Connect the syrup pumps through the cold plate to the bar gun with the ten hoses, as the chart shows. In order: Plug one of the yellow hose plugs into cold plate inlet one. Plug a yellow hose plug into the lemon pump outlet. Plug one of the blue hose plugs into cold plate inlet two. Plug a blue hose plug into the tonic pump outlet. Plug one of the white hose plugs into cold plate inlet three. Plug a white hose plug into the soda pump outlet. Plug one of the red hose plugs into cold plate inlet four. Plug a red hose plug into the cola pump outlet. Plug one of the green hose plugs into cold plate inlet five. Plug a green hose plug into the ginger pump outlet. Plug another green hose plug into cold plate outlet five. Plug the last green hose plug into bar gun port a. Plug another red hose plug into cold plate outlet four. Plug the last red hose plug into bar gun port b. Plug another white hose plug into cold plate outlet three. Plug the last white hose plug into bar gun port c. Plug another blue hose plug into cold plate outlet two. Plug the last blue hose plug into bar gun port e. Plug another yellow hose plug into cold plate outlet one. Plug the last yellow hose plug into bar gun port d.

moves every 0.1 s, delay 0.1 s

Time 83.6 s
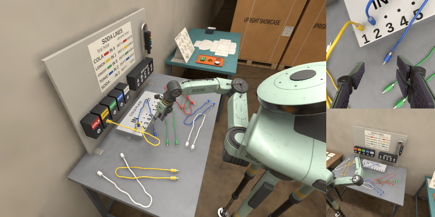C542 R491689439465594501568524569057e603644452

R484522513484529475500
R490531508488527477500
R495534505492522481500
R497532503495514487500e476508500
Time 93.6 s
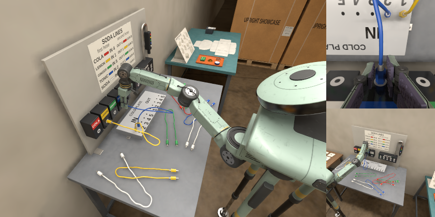C542 R441679462485599505465500406024e534644436

hold
hold
R501497500
R502492500
R506483498500500500504
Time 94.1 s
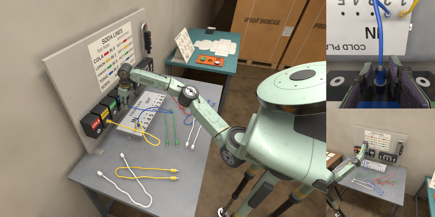C542 R441679462485599505465500406028e534644436

R514474494
R528470490e528480510
R544474484e548478519
R555482480e559482522
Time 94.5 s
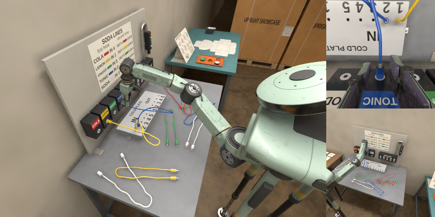C542 R447669459485599505465500406032e540639437

R560488477e560495524
R560492477499501499500e556503520
R560493477499503499500e554500514
R560494475498506498500e553496507
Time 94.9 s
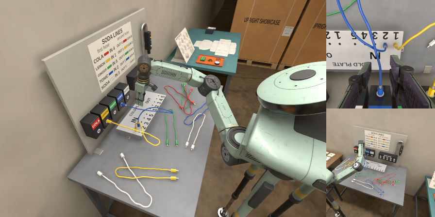C542 R471663450484598507465501407032e565635447

R558494472498508498500e550494502
R540500466498510498500e533493498
R507509458498511498500e499496498
R476516456499511498500e465503500
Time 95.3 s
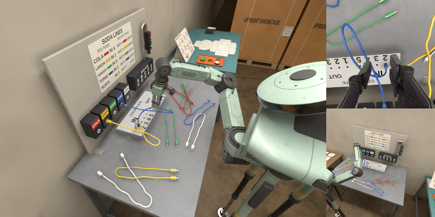C542 R494661439485599508454500411032e586633448

R456519458499511499500e447503496
R450519464499511499500e440510494
R449518465499511500500e439510490
R447520465499511500500e441506484
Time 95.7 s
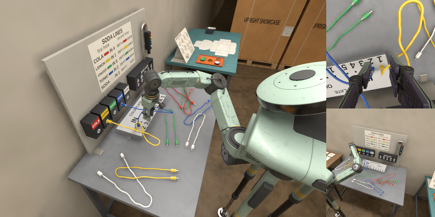C542 R479668422489599509441500419032e567634447

R448520466500511500500e446502478
R450523466500511501524e449504475
R451529467500511501500e452509475
R457538472500511501500e458515478
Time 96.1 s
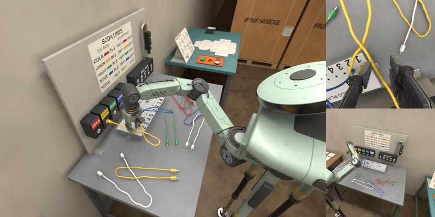C542 R458677407491599510428501430032e543636438

R466546478500511501500e467520484
R475550484500509502500e476523491
R484548490500506502500e485521497
R491539495500504501500e493517501
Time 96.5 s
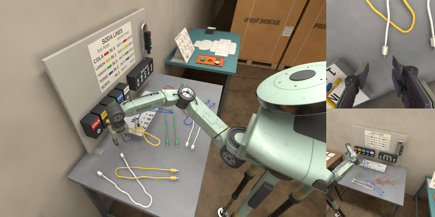C542 R443695397493599511419501442045e528643430

R497526499
R499514500
hold
hold
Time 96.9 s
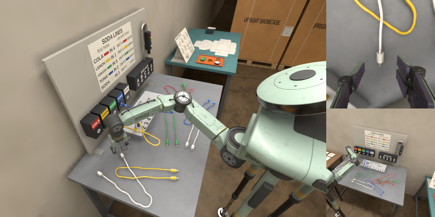C542 R441707395493599512417500445056e525649430

hold
R501506500499500500476
R501513501498500499500
R500522501498500498500
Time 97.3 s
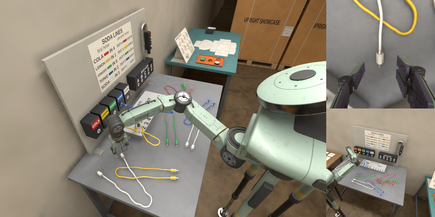C542 R441709395493599511417500445054e525650431

R500526501498501498500
R500525500498501499500e499511503
R500521500
R500515500499500500500
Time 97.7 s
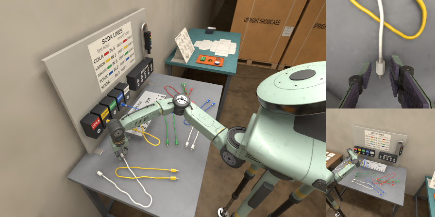C542 R441719396495600508416500446032e524655432

R501513500
R500509500
R500505500
R500502500
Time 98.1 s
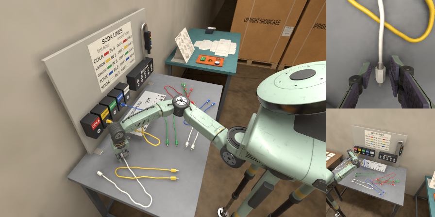C542 R441724396495600507416500446032e524658432

hold
hold
R500500500500500500468
hold
hold
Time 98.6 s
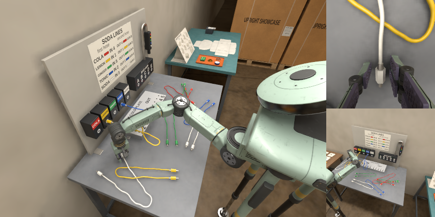C542 R441724396495600507416500446031e524658433

hold
hold
hold
hold
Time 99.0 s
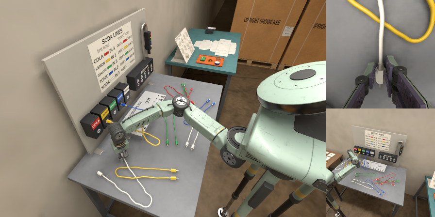C542 R441724396495600507416500446017e524658433

hold
hold
hold
R500494500
R500487500
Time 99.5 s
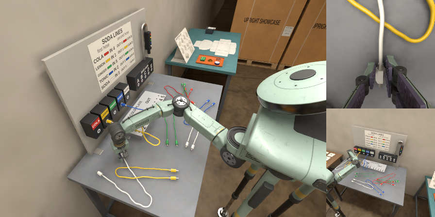C542 R441723396495600507416500445016e524658432

R501475500501498501500
R504465500503495502500e508478500
R508458501507489506500e515470503
R512458501511482509500e522470507
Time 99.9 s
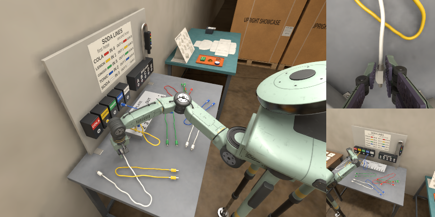C542 R442710396490599512421499439016e527650433

R517458500514478510500e524482512
R520461500516479510500e522495515
R521461501517479509500e522495514
R522462501518480508500e522488510
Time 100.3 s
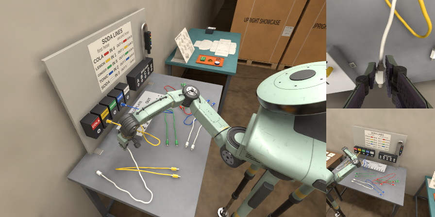C542 R449695396471592525441503420016e535645437

R523462500519481507500e519491508
R523462500520481507500e521489507
R523462501522482506500
R522462501523483505500e520484502
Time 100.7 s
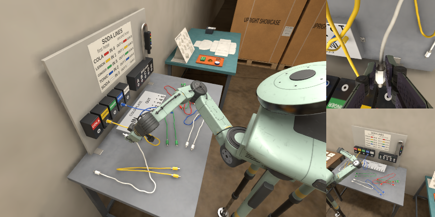C542 R459678396452579538464522409016e545641441

R523461500523484504500e517490503
R523461501524485504500
R522461501525487504500
R522460500526487503500e520484499
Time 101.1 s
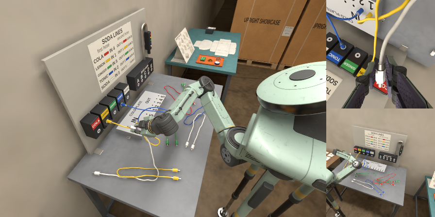C542 R469662397437560549482551416016e554635443

R521460500526489502500e515491500
R519459501527490503500
R518458500527492503500
R517456500528493502500
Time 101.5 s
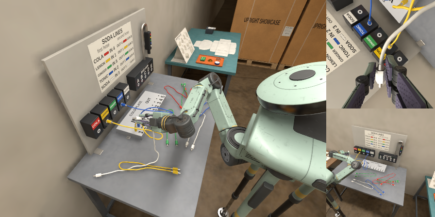C542 R477645397426536557491579439016e562629442

R515457500528494501500e516491498
R513457501528496502500e515494499
R511457500528497502500e513495499
R511454500530498502500e515495499
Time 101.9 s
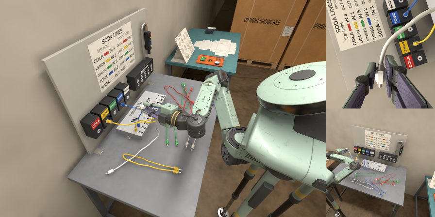C542 R484627397421510560493596474016e570624441

R509453499530500502500e510497500
R507455500529502502500e503503503
R505454500529503502500e496509506
R504453500529504503500e493512507
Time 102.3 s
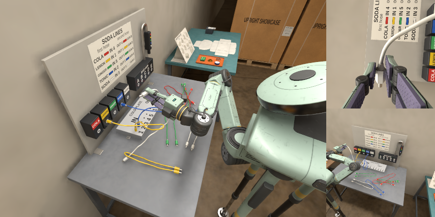C542 R487607396421483559491598516016e574623441

R503453500529505503500e493511505
R501454499528507503500e493511506
R501454500527509503500e492511506
R500454500527510504500e491512506
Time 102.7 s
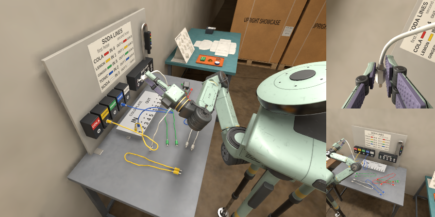C542 R488587396427458554492584554016e571627444

R500453500527511505500e491512506
R500455500526511505500e491513506
R500457499525512505500e491512505
R500461499522512505500e491510503
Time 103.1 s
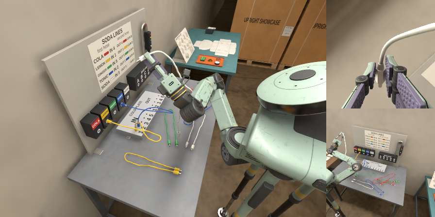C542 R489568396439435544499557582016e567632446

R499472499513507503500e491507501
R499482500505503501500e491505501
R500492501e495503501
hold
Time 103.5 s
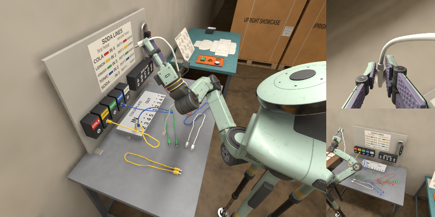C542 R489557396445426539505543590016e563634446

R499500500
hold
hold
hold
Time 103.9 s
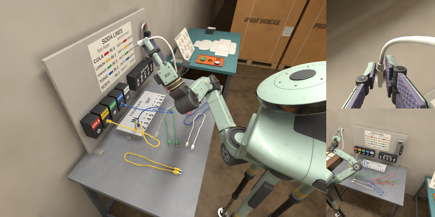C542 R489557396445426539505543590016e563635446

hold
R499501500501500500500
hold
hold
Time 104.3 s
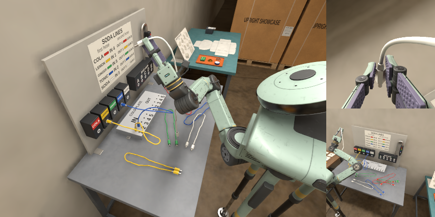C542 R489557396445426538505543590016e563635446

hold
hold
hold
hold
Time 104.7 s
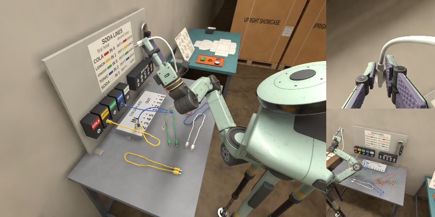C542 R489557396445426538505543590016e563635446

hold
hold
hold
hold
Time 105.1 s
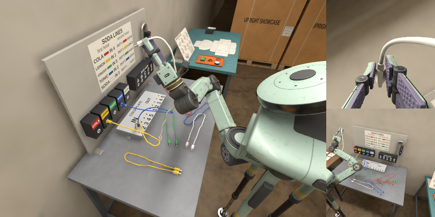C542 R489557396445426538505543590016e563635446

hold
hold
hold
hold
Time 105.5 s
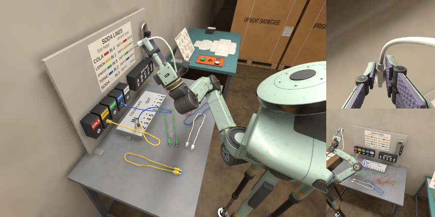C542 R489557396445426538505543590016e563635446

hold
hold
hold
hold
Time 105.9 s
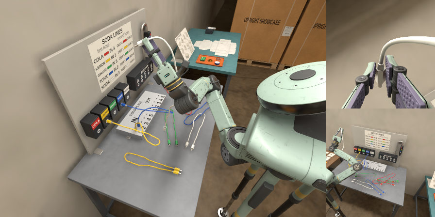C542 R489557396445426538505543590016e563635446

hold
hold
hold
hold
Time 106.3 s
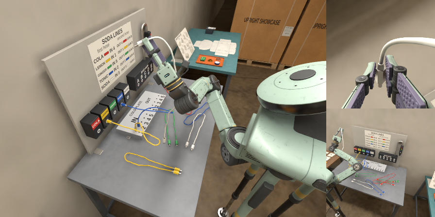C542 R489557396445426538505543590016e563635446

hold
hold
hold
hold
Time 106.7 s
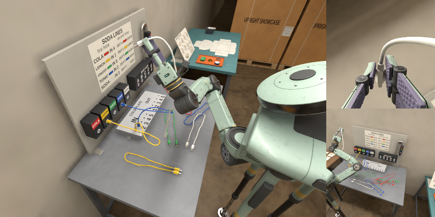C542 R489557396445426538505543590016e563635446

hold
hold
hold
hold
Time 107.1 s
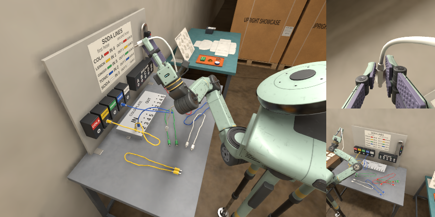C542 R489557396445426538505543590016e563635446

hold
hold
hold
hold
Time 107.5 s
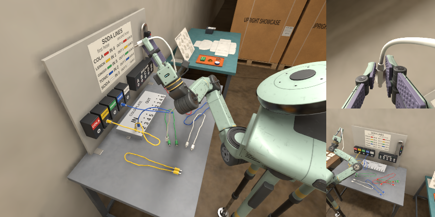C542 R489557396445426538505543590016e563635446

hold
hold
hold
hold
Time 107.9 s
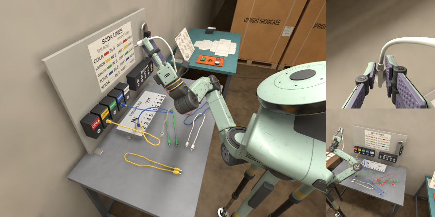C542 R489557396445426538505543590016e563635446

hold
hold
hold
hold
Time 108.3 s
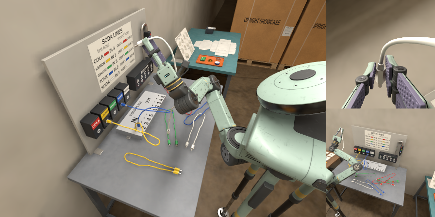C542 R489557396445426538505543590016e563635446

hold
hold
hold
hold
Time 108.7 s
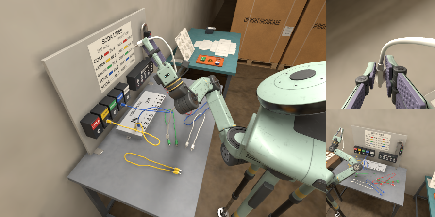C542 R489557396445426538505543590016e563635446

hold
hold
hold
hold
